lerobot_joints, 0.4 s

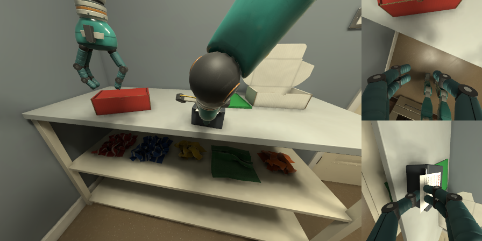R joints 116 24 -131 102 -139 65 -35, 573 -90 898, 80 -18 -58, 56 -14 82, 2, tips 0 -8 145, 12 11 147, -12 12 147. L joints 120 47 -123 74 -57 69 -46, 564 220 993, 2 11 -99, 15 -98 -11, 45, tips 0 32 145, 12 -30 146, -12 -30 146. Torso joints 481. Base. Head 0 28. Camera 199 0 1064, 88 0 -47, 0 -100 0
{"right_j1.pos": 116.1, "right_j2.pos": 24.0, "right_j3.pos": -131.0, "right_j4.pos": 102.1, "right_j5.pos": -138.6, "right_j6.pos": 64.6, "right_j7.pos": -35.5, "right_grip.pos": 2, "right_thumb_x.pos": 0.0, "right_thumb_y.pos": -8.0, "right_thumb_z.pos": 145.4, "right_index_x.pos": 11.5, "right_index_y.pos": 11.0, "right_index_z.pos": 147.1, "right_middle_x.pos": -11.5, "right_middle_y.pos": 11.6, "right_middle_z.pos": 146.6, "left_j1.pos": 120.0, "left_j2.pos": 47.2, "left_j3.pos": -122.6, "left_j4.pos": 73.8, "left_j5.pos": -57.2, "left_j6.pos": 68.6, "left_j7.pos": -45.9, "left_grip.pos": 35, "left_thumb_x.pos": 0.0, "left_thumb_y.pos": 31.6, "left_thumb_z.pos": 145.4, "left_index_x.pos": 11.5, "left_index_y.pos": -30.1, "left_index_z.pos": 146.5, "left_middle_x.pos": -11.5, "left_middle_y.pos": -30.2, "left_middle_z.pos": 146.5, "t1.pos": 480.9, "forward.pos": 0.0, "left.pos": 0.0, "turn_left.pos": 0.0, "pan.pos": 0.0, "tilt.pos": 28.1}

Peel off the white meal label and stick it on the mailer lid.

{"right_j1.pos": 116.1, "right_j2.pos": 24.1, "right_j3.pos": -131.0, "right_j4.pos": 102.0, "right_j5.pos": -138.5, "right_j6.pos": 64.4, "right_j7.pos": -35.6, "right_grip.pos": 0, "right_thumb_x.pos": 0.0, "right_thumb_y.pos": -3.1, "right_thumb_z.pos": 142.9, "right_index_x.pos": 11.5, "right_index_y.pos": 4.0, "right_index_z.pos": 145.1, "right_middle_x.pos": -11.5, "right_middle_y.pos": 7.5, "right_middle_z.pos": 145.3, "left_j1.pos": 120.0, "left_j2.pos": 47.2, "left_j3.pos": -122.6, "left_j4.pos": 73.8, "left_j5.pos": -57.2, "left_j6.pos": 68.6, "left_j7.pos": -46.0, "left_grip.pos": 35, "left_thumb_x.pos": 0.0, "left_thumb_y.pos": 31.6, "left_thumb_z.pos": 145.8, "left_index_x.pos": 11.5, "left_index_y.pos": -30.2, "left_index_z.pos": 146.4, "left_middle_x.pos": -11.5, "left_middle_y.pos": -30.3, "left_middle_z.pos": 146.4, "t1.pos": 480.7, "forward.pos": 0.1, "left.pos": 0.0, "turn_left.pos": 0.0, "pan.pos": -0.1, "tilt.pos": 28.1}
